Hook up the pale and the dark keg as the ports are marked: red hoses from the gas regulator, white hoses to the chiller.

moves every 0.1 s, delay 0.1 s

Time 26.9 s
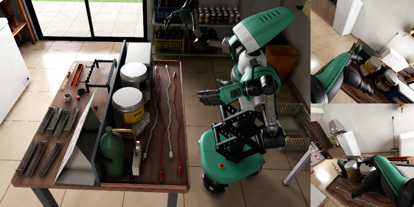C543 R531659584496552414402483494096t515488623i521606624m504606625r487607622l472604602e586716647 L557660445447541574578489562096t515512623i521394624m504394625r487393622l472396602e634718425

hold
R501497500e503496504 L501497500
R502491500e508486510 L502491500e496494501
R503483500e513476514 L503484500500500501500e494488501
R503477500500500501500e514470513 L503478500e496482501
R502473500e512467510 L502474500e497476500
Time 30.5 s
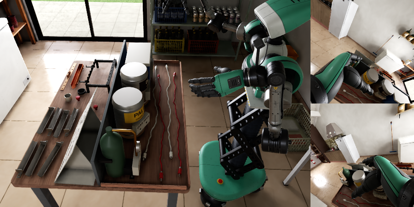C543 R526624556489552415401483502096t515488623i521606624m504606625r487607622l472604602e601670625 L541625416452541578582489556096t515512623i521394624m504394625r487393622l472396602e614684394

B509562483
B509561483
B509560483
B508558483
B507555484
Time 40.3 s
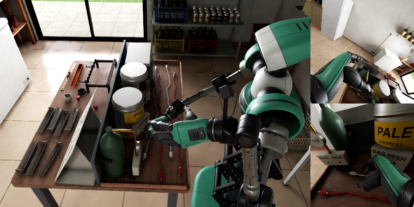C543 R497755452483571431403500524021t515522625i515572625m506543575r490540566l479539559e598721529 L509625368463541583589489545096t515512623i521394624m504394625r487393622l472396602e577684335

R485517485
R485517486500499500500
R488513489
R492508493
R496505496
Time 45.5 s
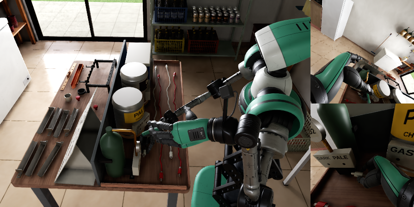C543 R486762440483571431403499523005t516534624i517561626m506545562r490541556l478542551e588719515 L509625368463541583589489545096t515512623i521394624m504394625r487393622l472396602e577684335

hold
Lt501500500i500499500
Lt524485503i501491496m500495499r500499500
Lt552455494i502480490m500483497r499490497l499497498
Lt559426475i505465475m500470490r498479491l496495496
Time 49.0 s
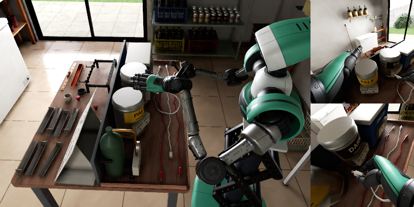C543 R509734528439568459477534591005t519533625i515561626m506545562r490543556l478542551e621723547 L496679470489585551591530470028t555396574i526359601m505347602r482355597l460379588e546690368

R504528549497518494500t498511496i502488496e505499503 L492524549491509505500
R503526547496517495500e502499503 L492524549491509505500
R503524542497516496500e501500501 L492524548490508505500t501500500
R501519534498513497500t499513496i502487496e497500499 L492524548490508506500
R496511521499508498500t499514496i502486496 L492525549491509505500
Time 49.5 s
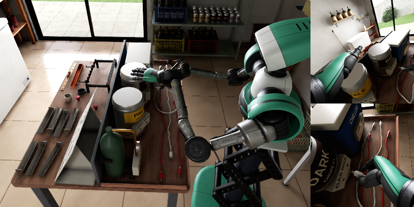C543 R511748553435571474509541591005t518533625i516561626m506545562r490543556l478542551e623723547 L492692495489592537581529450028t556396574i526359601m505347602r482355597l460379588e539689390

R492505509499504499500t498512497i502488497 L492525549491509505500t497499500
R493501502i502488496 L491524548491509505500
R497500500 L491524546491508505500
R499499500 L490522542493507504500t501500500
L490519534495505503500e507488537
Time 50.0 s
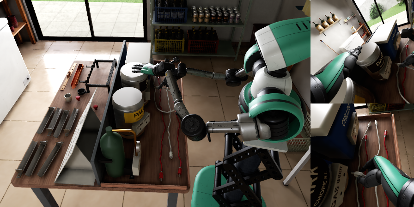C543 R509751559434572478517542589005t516533625i516561626m506545562r490543556l478542551e620723546 L489705520486597522569525432027t554396574i526359601m505347602r482355597l460379588e539685415

L491519521e505490523
L491520509500500501500t501500500e502494510
L493520503e500496504
R500500499 L495520502e500497502
L498518501t497499500e499497501
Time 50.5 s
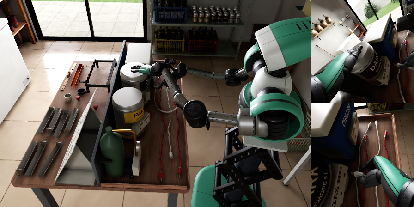C543 R509751559434572478517542589005t516533625i516561626m506545562r490543556l478542551e620723546 L485716531484597517564524427028t557396574i526359600m505347602r482355597l460379588e542681427

L500517500t496499500e499498499
L499519499t497499500i501499498m500501501e500499501
L499520500t501501500m500503503e501501503
Lt502501500i501503503m500504505
L498515499
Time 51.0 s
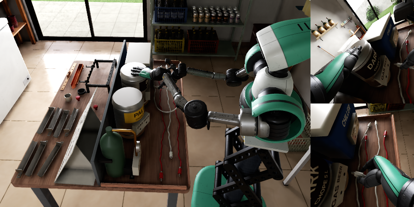C543 R510751558434572479517542589005t516533625i516561626m506545562r490543556l478542551e620722546 L485721532480596522564530429032t554396574i526354594m504343597r482352594l460378587e541680425

Li502504504m501506508r501503504l500499498
Li502505504m501506507r501504504
Lm501507508r501504505
Li502504503m501508509r501505505l500499498
R497502502 Li503503501r501505506l499499497
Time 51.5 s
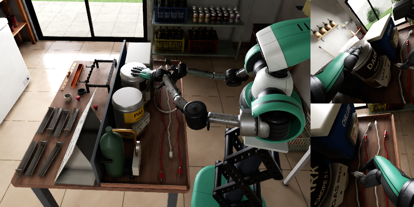C543 R510751558434572479517542589005t516533625i516561626m506545562r490543556l478542551e620723546 L484721532479595523563531429033t555396574i526354593m504343597r482352594l461378586e541680425

R497503503 Li502504503r501506507l499499497
R497503502t499512496 Li502504504l499499497
Li501505505m500509510l499498496
Li501505506m500509511r501507508l499498495
Li501505507m500512513l499497494
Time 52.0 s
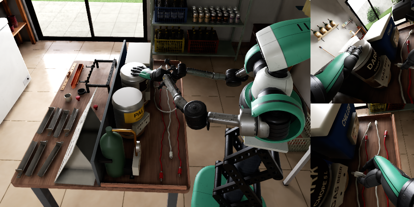C543 R509751559434572479517542589005t515533625i516561626m506545562r490543556l478542551e620723546 L484721532478595522563531429033t555396574i527355592m504343597r482352594l460377586e541680425

Lm500512514r501508509l499497494
R497501501500499499500 Li501505507m500512513r501508509l499498496
R497501501500497499500 Li501505507m500512513r501509510l500499498
R496501502500495500500 Li501506507m500513514r501509510l500500499
R495502502500493500500 Lm500514514r501509510
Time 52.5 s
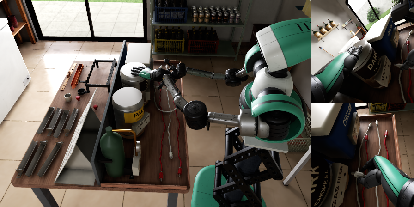C543 R509751559435573478515542590005t514533625i516561626m506545562r490543556l478542551e619722547 L484721532478595523563531429032t555396574i527355594m504344599r482354595l460376584e541680425

R494502501500492500500 Li501506507m500514514r501509510l500499499
R494502501500491500500 L500515498i501505506m501514514l500499499
R495502502500492500500 Li501505506m501514514
R495502502500494500500 Li501506508m501515514l500499498
R496501501500496500500 Lm501515515r502508508
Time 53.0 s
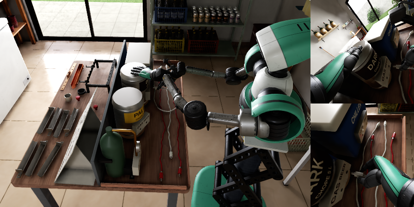C543 R507752559438572469503542591005t514533625i516561626m506545562r490543556l478542551e620721549 L484720532478595523563532429031t555396574i527356596m504345600r482355597l460376585e541680425

L500516498494500493500
L500516498m501515515l500499498
Lr502509508l500499499
Li500510510m501516515l499498498
Li501506506l499499498
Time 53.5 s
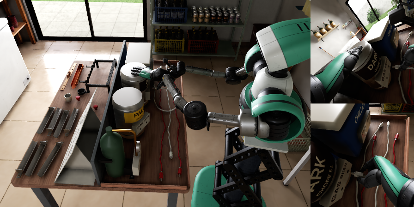C543 R506752558439572467499541591005t514533625i516561626m506545562r490543556l478542551e620721549 L484720532479595524563532429030t555396574i527356597m504346601r482355597l461378586e541680425

Li500509509r502509509l499498498
R497502501499500499500 Li501507506r502509509
R494502501500502498500 Li501505504m501516515l500499498
R491501501500503497500
R487501501 Li501505505l500501501
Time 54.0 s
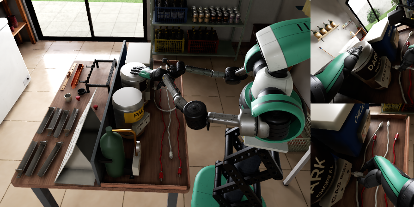C543 R506752558440573467501542591005t514533625i516561626m506545562r490543556l478542551e618721549 L484720532479595524563532429030t555396574i527357597m504346601r482356598l460376584e541680425

R487501501500501499500 Li500507506
R489502500 Lr502509509
R493501500
R496501501 Li500505506
Rt502514496i502486496 Lm502517515r502508509
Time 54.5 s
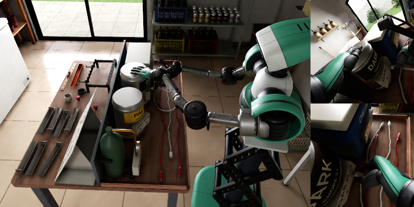C543 R501752558441574468503542591005t513533624i516562626m506545562r490543556l478542551e613720547 L484720532478595524563532429029t555396574i527358597m504346601r482356598l460377585e541680425

Rt503516495i503484495 Li500506507
Rt503518494i503482494 Lr502508508
R497501501500500499500t504526490i504474489m500500501 L502517498r502507507
Rt505531487i505468485 L504517499i501506507m502517516e502497508
R497501501500500498500t505531486 L505517500e503496506
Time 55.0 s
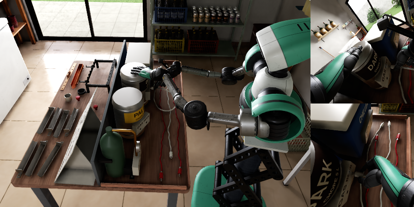C543 R501752559441574469504541591004t514534624i517562626m506545562r490543556l478542551e613720547 L484720532478595523563532429030t555396574i526357597m504346601r482356598l460377585e541680425

R497500500500500498500i502467484 L505517499i501505506r503508508
R496500500t506530486
R493501499 Lm503519517r504508508
R490500497 Li502506506
R487500496500500500500t509529487i505468484m500500499
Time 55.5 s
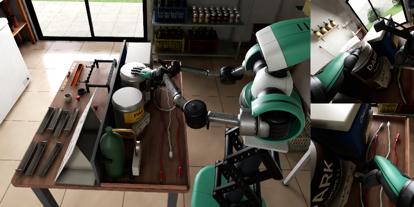C543 R501752559443576469505541591003t512536624i517562626m506545563r490543556l478542551e611719547 L485720532479595523564532430031t555396574i526356596m503345600r481355597l460377585e541679425

R487499496 Lm504520517
Rt508529487 Li503506507m505520518
R490500496 Lr505508509
hold
Li503505506m505521518
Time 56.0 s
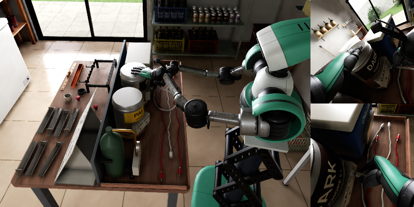C543 R499752558443577470506541591002t510537623i515563626m506545562r490543556l478542551e608718546 L485720532479595523564531430031t555396574i526356596m503345600r482355597l460377585e541678425

Li503505505
R492500494499500498500 L505517500i503506506m505521519
R492498491500502494500 L507517501i503507507m505521519r505509509e502498507
R492498491500502494500 Li504505506e502497507
Li504505505m506521518
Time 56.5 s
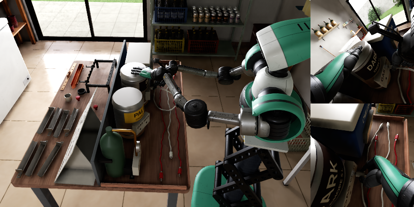C543 R499751558446579471510540591002t510538623i515564626m506545562r490543556l478542551e606718545 L485720532479595523565531430030t555396574i526357598m503346601r482355598l460377585e540678425

Rt507526488i507465484 Lr505507507
Li504505504r504507506
Li504505504m507522518
Li505505503
Li505504502r504508507
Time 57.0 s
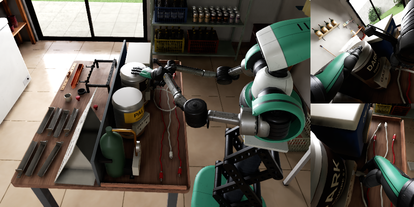C543 R499751557448581472513540591002t511538623i515565626m506545562r490543556l478542551e604717544 L485720533479595523565532431030t555396574i526357598m503346602r483356598l460377585e540677425

R493500496499497501500 Li505503502r504508508
R493499497499495500500t506526488 Li504504502
R492499497499495500500 Lr503509509
R490499496 Lm508523520r503509509
R489500495 Lm508524520
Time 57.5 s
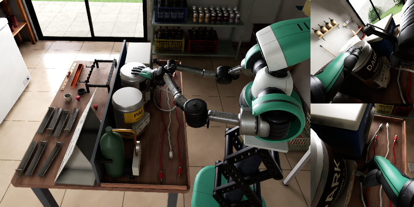C543 R499751557450581470510540591002t511538623i515565626m506545562r490543556l478542551e604717545 L485720533479595523565531431030t555396574i529357595m503345600r483355597l460377585e540677425

R489500495t508527487 Li501504504
hold
Li500504505m509525521
Lr503509510
Li499504505m509526521
R490499495 Li499504505
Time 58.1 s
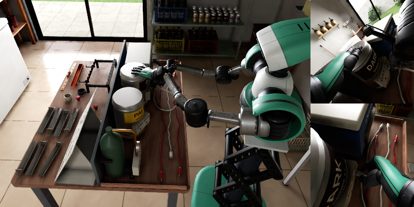C543 R498751557450581470510540591001t510539623i515565626m506545562r490543556l478542551e603716545 L485720533479595523565531431030t555396574i529357596m503345600r483355597l460377585e540677425

Li499504506m509526521r503508509
R489498494500498501500 Li499505506
Li499505506m510527521
R489500495 Li499504505r504507508
R491501496499499501500 Li499504506
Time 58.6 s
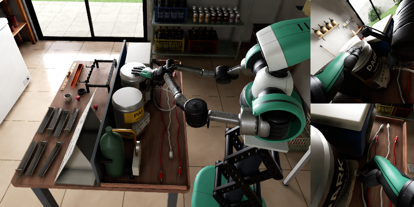C543 R497751557451582470510540591001t512539623i515566626m506545562r490543556l478542551e602716544 L485720533479595523565531431030t555396574i527357597m503346601r482355598l460377585e540677425

R491502495 Li499504505r504507507
R491501494 Li499504504m510527521r504508508
Li499504504r504507507
R491500494 Lr504507506
R491500495
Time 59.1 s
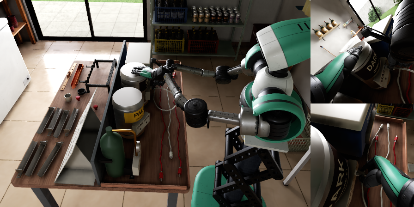C543 R497751557451582470510540591001t512540623i515566626m506545562r490543556l478542551e602716544 L485720533478595523565532431029t555396574i527358598m504347603r482357599l460377585e540677425

Lm510525520r504506505
Lr504506505
R491501495 Li499502503r504505504
Lr504504503
Li499502502m510525519r504503501
Lr504502500
Li499503503r504501500
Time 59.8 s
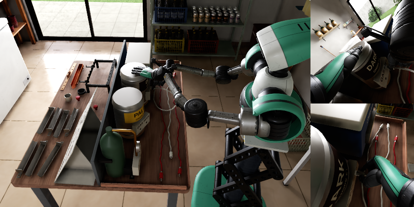C543 R497751557451582470510540591001t512540623i515566626m506545562r490543556l478542551e602716544 L486720533478595523565532431029t555396574i527357598m504347602r483355598l460377585e540677425

R492502496499498503500 L505518500i499502502r502502500
R493504496499498506500e508503503 Li499502501r501500499
R493503496499498506500 Li500502501
R492502496499498504500 Li500502501r499498498
R490502495 L504517500i500502501r499502503
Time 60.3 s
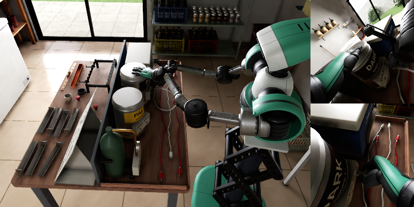C543 R498751557447579470508540591001t513539623i515566626m506545562r490543556l478542551e605717545 L486720533479595523565532431030t555396574i526356597m504346601r485355596l460377585e540677425

R490503496 Li501502501m511526521r499502503
R489503495 Li501502501m511527521r498501502
R489504494 Li501501500r498498499
R489503493 Li501501500m512527521r498499500
Li502500498r499501501
R489502493 Li502499497m512528522r500502503
R489502494 Li502499497r500502502
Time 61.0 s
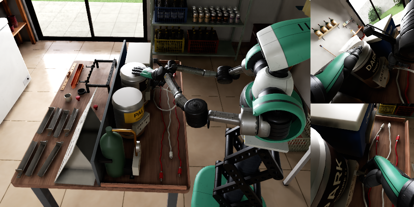C543 R497751557446579470508540591001t512540622i515566626m506545562r490543556l478542551e605717545 L486720533479595523565531431031t555396574i526356596m504345601r482354596l460377585e540677425

Li502498495
Li503498495m512529522r500502502
R489503494 Li503497494r500502503
Li502497494
Li501497493r500503504
Li500498497m512530523r500502503
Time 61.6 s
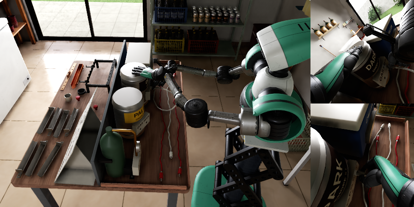C543 R497751557447579470508540591001t512540622i515566626m506545562r490543556l478542551e605717545 L486720532479595523565531431032t555396574i528354593m504345600r482353596l460377585e540678425

Li499500500
R492503496 L501514499i499501501m513531523r500502502
R496502498 L498512498m513531524r500504504
R499502500 L497512497i499501501
R500502501
R500502501 L501514498i499500499m509529521
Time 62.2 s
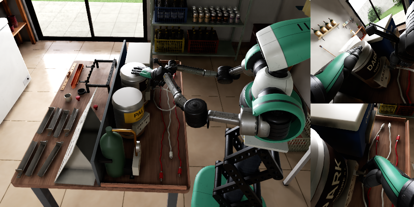C543 R498751557446578469507540591001t514539623i515566626m506545562r490543556l478542551e606717546 L485719532479595523564531430029t555396574i527356597m507347603r485356599l460377585e540677425

Lm508528520r496501500
Li499499498m507527520r495501500
Lr495501499
Rt503525489i506468487 Li499499497m506526519r495500498
Rt501512496i502485496 Li499499497m506526519r495499497
Rt500500499i500501500 Li499498496m505525519r494498496
Rt500499500 Li500498495r495498495
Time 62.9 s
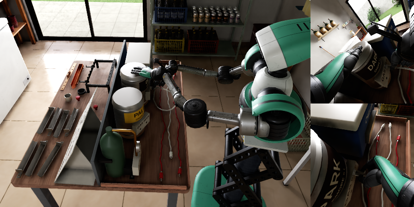C543 R498751557446578469506541591002t514538623i515565626m506545562r490543556l478542551e607717546 L485719532479595523564531430028t555396574i526358599m507348604r483357600l460377585e540677425

Rt500499500i500502500 Li500497494m505524519r496497494
Rt500498500i500501500 Li501496493r498497493
Rt500497500i500503500 Li501500500m504525520r502499499
Rt500488501i500507499m500499505r500498504l500498504 Lm504525520r504502504
Rt500483501i500511499m500498507r500499503l500499503 Lr503502504
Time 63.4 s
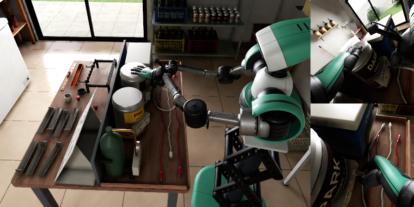C543 R498751557446578468505541591008t514534623i515569627m506545562r490543556l478542551e607717546 L485720532479595523564531429031t555396574i527354593m507346602r480353594l460377585e540677425

Ri500507499m500498508r500498507l501498506 Li500501503m503525520
R499501501i500502499m500500506r500500504 Lr501501501
Ri500499500m500501505r500500504l500500503 Lm502525520
Rt501498500r500500502l500500502 Li500501500r501501502
Rt501499500m500500502r500500502l500500502 L501508499r501501502
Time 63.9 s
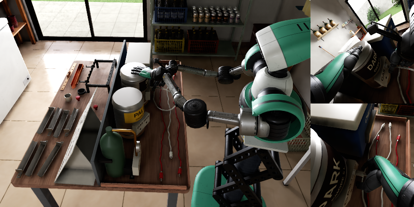C543 R498751557446578468506541591027t514518624i515577625m506544573r490541563l479540557e607718546 L485720532479595523564531429030t555396574i527356596m506347602r482355597l460377585e540677425

L501501499m502525520
R501497503m500500501r500500502 L501489499r500500501
R505491504r500499501l500500501 L502475499i500497496r500499499
R510483504500498501500 L503463495i500497496m501521515
R515478504500494502500r500499501 L503454491498499497500e496476494
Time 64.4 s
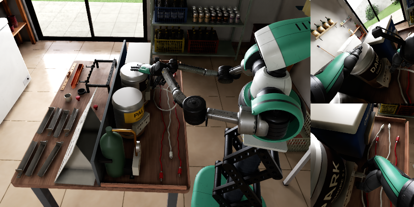C543 R499749558446578468505541591027t515518624i515577626m506544574r490541566l478539559e608717547 L485712532483596520564526428019t555396574i527358599m507366619r483355598l460377585e540674425

R516481504501489503500 L502457476501496497500m498488492
R513488503502485505500 L503468461504494496500m497481486
R510494501502483506500 L502478448506493495500m497480484
R509495500502482506500 L502482444507492495500m499489490
R509495500502483506500 L502484443507492495500m500492492e499501442
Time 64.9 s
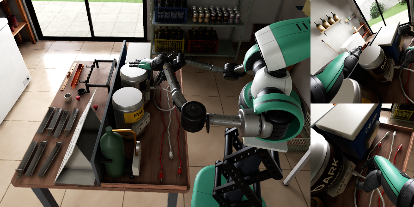C543 R506742559449575458481538590027t515518624i515577626m506544574r490540566l478539560e618717553 L486694515486596524572526435026t556396574i526358599m504353609r483355598l460377585e535667410

R508495501502485505500 L503484443506492494500m500495495e503498445
R507496501501489504500 L504484443506492494500e507499447
R505498500500493503500 L504484444506491494500e511501448
R502498500500496502500 L503484444506491494500e515499449
L503485443506492495500
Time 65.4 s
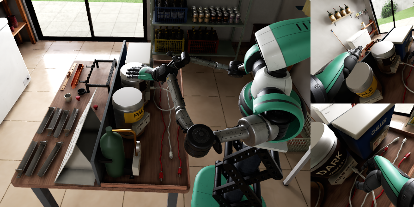C543 R510739559453572449460534585027t515518624i515577626m506544574r490540566l478539560e626715557 L487685486490594533583526450029t555396574i526358599m505347602r483355598l460377585e536667381

L503484443507492495500
L503485444507492495500
L503485448506492495500
L502487454505493495500
L502490464504495496500
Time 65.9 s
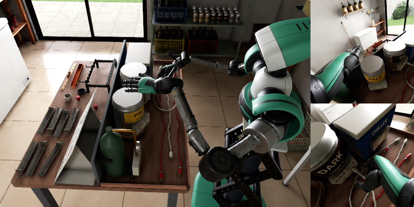C543 R510739559454572448459534585027t515518624i515577626m506544574r490540566l478539560e626715557 L488677458492590543591524466029t555396574i526358599m505347602r483355598l460377585e547667357

L501493475503497497500
L501496487
L500499495
hold
L499500500500499500500
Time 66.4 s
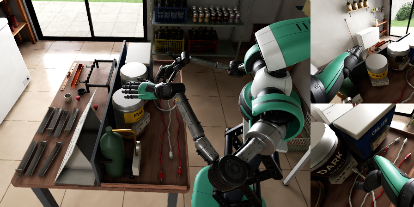C543 R510739559454572449459534585027t515518624i515577626m506544574r490540566l478539560e626715557 L489674449493589546593522470029t555396574i526358599m504347602r483355598l460377585e554666349

R500500500
hold
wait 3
R502499499
hold
R502499499
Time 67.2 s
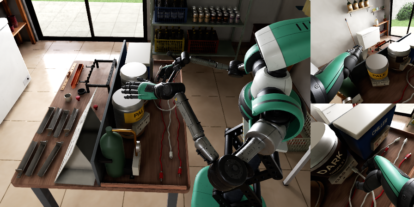C543 R510739559454572448459534585027t515518624i515577626m506544574r490540566l478539560e626715557 L489674449493589546593522471029t555396574i526358599m504347602r483355598l460377585e553667349

hold
hold
hold
B499503498
B497509494
B494518489
